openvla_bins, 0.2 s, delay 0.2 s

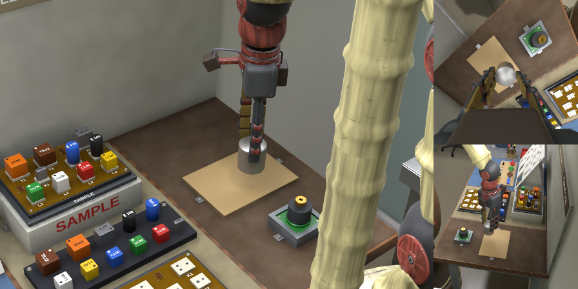R 65 -5 1292, -3 79 61, 5 61 -79, 49. Camera 1744, 3 -79 -61

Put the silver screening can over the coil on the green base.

151 136 104 128 128 128 90
